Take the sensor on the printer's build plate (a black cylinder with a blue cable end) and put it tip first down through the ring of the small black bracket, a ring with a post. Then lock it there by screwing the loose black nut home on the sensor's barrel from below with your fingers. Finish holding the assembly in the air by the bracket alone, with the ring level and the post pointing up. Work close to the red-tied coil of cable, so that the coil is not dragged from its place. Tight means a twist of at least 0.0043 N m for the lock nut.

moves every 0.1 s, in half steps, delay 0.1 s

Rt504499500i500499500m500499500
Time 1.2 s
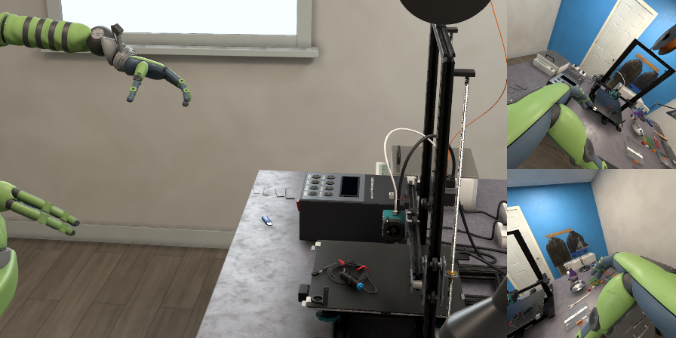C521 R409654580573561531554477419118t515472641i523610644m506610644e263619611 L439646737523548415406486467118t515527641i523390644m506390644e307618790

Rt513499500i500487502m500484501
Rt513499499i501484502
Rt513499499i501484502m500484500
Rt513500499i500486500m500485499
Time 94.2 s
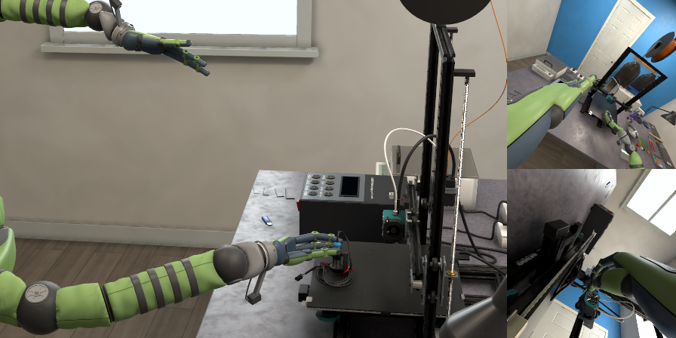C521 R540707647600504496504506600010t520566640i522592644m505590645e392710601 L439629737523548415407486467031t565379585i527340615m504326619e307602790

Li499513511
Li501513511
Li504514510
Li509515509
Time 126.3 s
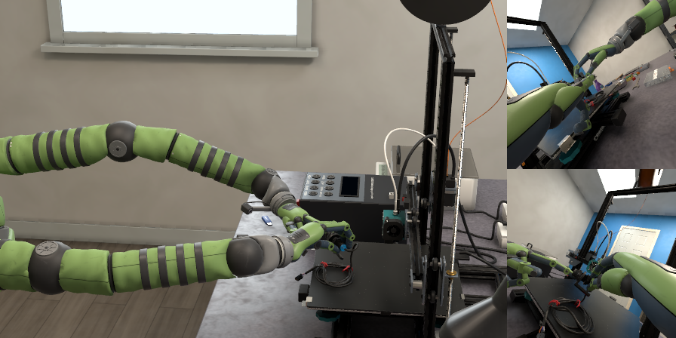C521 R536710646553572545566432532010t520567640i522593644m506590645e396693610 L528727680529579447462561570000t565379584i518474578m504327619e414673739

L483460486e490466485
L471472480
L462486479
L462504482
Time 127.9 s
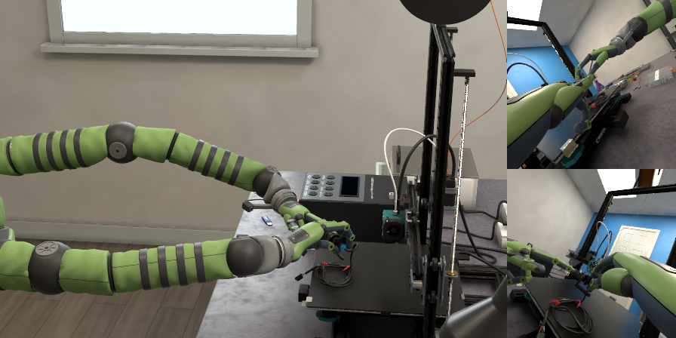C521 R536710646553572545566432532010t520567640i522593644m506590645e396693610 L528724679529579447462561570000t565379584i518474578m504327619e414673739

L471472480
L462488479
L461504481
L466520487e491476489
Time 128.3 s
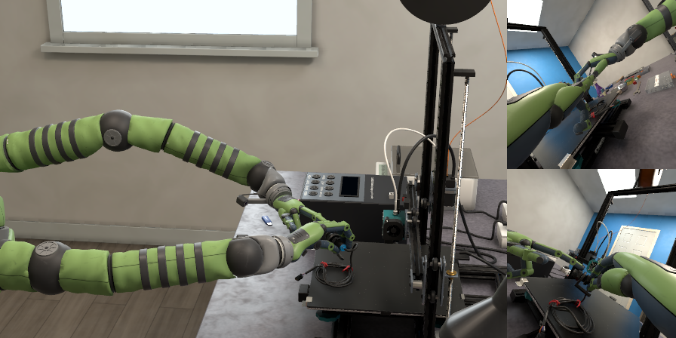C521 R536710646553572545566432532010t520567640i522593644m506590645e396693611 L522723676530579446462561570000t565379584i518474578m504326618e411663738

L476532494
L488538502
L502540509
L517532517
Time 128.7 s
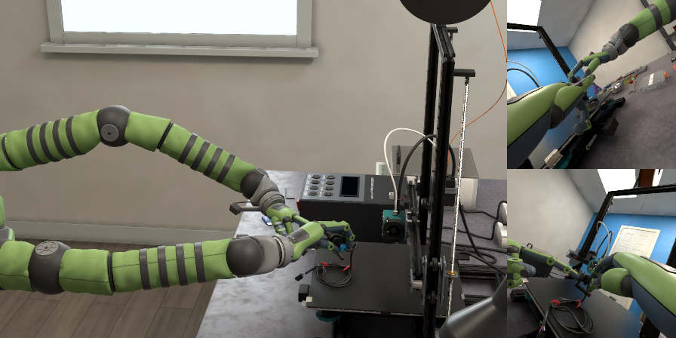C521 R536710646553572545566432532010t520567640i522593644m506590645e396693611 L521728676529579447463561570000t565379584i518474578m505326618e411663737

L529520520
L535498520
L535482518
L523466509
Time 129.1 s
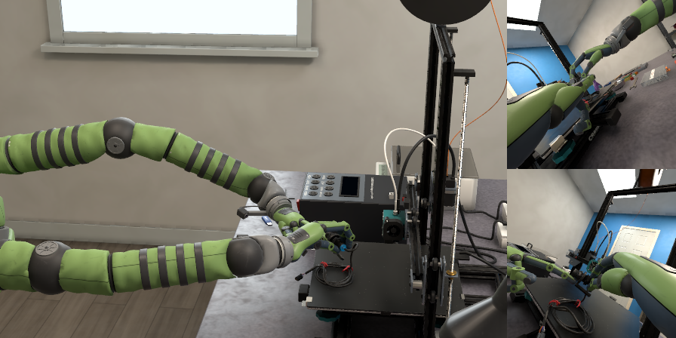C521 R536710646553572545566432532010t520567640i522593644m506590645e396693610 L527729679529579447462561570000t565379584i518474578m504327619e414672738

L513458503
L495456494
L484458487
L472470482
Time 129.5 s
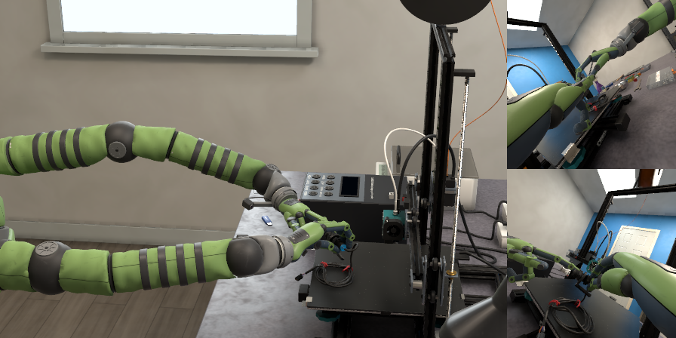C521 R536710646553572545566431532010t519567640i523593644m506590645e396693610 L527723678529579446462561570000t565379584i518474578m504326618e413671738

L463486481
L461506481
L464520485
L476532494
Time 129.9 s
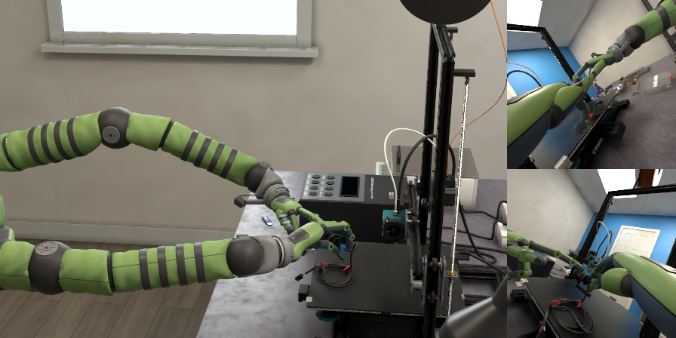C521 R536710646553572545566432532010t520567640i523593644m506590645e396693611 L521724675530579446462561570000t565379584i518474578m504326618e411662737

L488540502
L503538510
L517534517
L531518521
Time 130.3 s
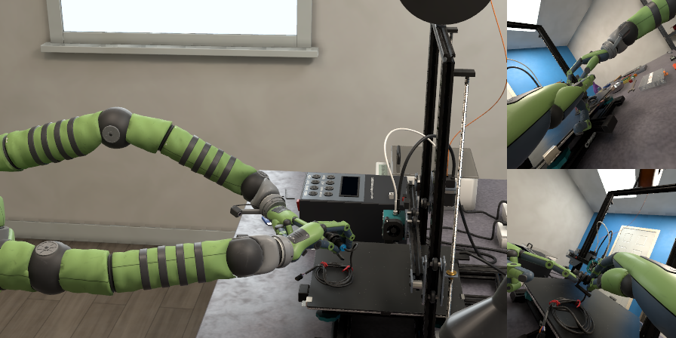C521 R536710646553572545566432532010t520567640i522593644m506590645e396693611 L522730677529579447463561570000t565379584i518474578m505326619e412665738

L536500522
L531480516
L525466511
L511458501
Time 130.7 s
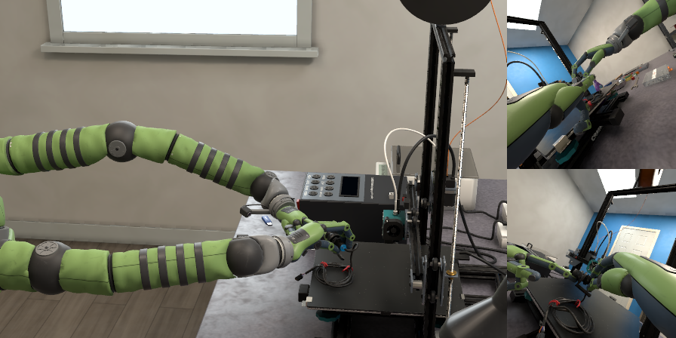C521 R536710646553572545566432532010t520567640i522593644m506590645e396693610 L528728679529579447462561570000t565379584i518474578m504327619e414674739

L498456494
L481462487e491462486
L472468482
L474482485
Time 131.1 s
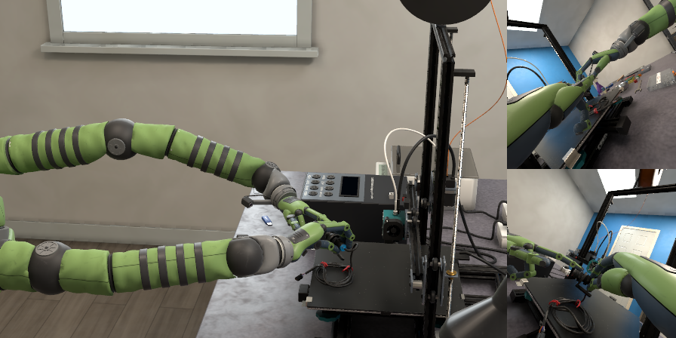C521 R536710646553572545566432532010t519567640i523593644m506590645e396693610 L526723678529579446462561570000t565379584i518474578m504326618e413669738

hold
hold
hold
hold
L485504494
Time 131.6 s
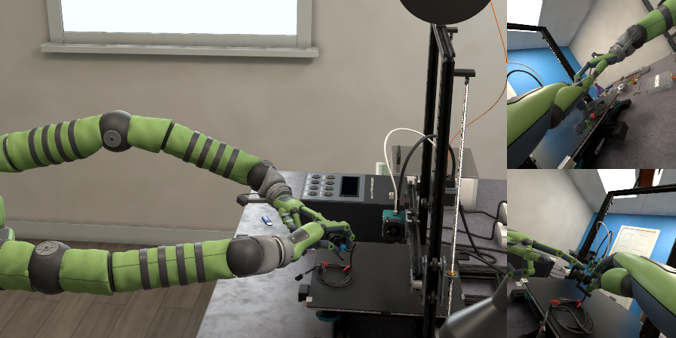C521 R536710646553572545566432532010t520567640i522593644m506590645e396693611 L525722677529579446462561570000t565379584i518474578m504326618e412665737

L473512489498498501500
L469524487
L475532492
L490540500
